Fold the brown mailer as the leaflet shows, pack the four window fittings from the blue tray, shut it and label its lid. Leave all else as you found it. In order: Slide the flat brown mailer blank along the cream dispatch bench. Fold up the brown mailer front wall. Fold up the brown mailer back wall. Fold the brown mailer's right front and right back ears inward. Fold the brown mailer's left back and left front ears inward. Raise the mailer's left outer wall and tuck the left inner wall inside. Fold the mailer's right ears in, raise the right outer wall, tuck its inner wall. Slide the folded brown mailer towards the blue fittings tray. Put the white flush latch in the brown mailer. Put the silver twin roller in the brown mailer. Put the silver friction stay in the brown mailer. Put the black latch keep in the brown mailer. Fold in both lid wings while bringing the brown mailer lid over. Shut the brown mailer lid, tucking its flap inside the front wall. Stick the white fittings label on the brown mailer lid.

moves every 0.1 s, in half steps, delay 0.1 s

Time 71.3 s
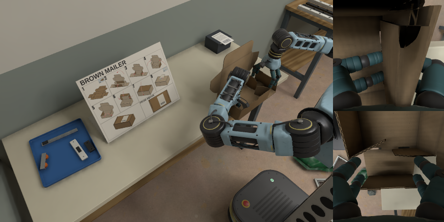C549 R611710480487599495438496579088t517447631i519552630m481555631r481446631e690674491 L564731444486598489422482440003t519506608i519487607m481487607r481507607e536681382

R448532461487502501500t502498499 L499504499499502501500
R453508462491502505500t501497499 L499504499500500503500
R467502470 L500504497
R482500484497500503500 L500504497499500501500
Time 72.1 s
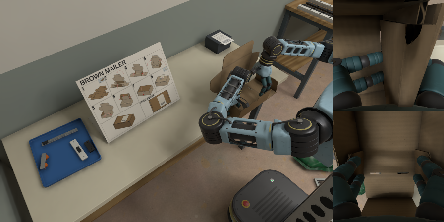C549 R601715473485598489439500579093t519447631i519555632m481555631r481446631e683678490 L563731444484598488422480440003t519506608i519487607m481487607r481507607e535679383

Rt500497500i500502499
hold
R511498506t500503500i500498499m500494500r500505500
R529498519i500497499
R547488536498496504500t500504500i500496500
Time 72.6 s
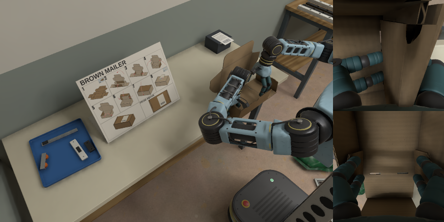C549 R602715474485598489439500579090t519447631i519554631m481553631r481447631e685678490 L563731444484598488422480441003t519506608i519487607m481487607r481507607e535679383

R558472542498492507500t500501500i500499500m500499500r500501500
R557448537497484511500t500508500i500486501m500486501r500514501
R547424524499476514500t500517500i500473499m500472499r500528499
R542424516502468520500t500524498i500464495m500463495r500537495
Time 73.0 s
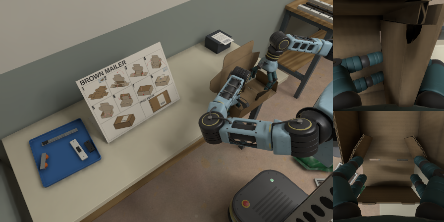C549 R611709480481597486435498576076t519453632i519546632m481545632r481455632e696675491 L563731444484598488422480441003t519506608i519487607m481487607r481507607e535679383

R545444513506466524500t500495499i500508499m500509499r500492499
R550472513509466527500i500519500r500480500
R541490511508474523500
R524498505t500493500
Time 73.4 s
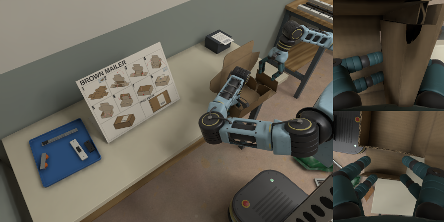C549 R619701483469594485422484561074t519454631i519544632m481544631r481456632e709671489 L563731444484598488422480441003t519506608i519487607m481487607r481507607e535679383

hold
hold
hold
L500500497
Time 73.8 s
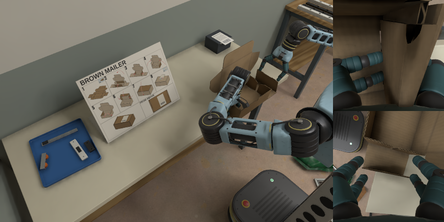C549 R620701483468593485421482559081t519451631i519548631m481549631r481452631e711671488 L563731444484598488422480441003t519506608i519487607m481487607r481507607e535679383

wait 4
R494498497500504497500 L500502497
R493496496 L501504499
R507498499501496504500
R527504505507484516500
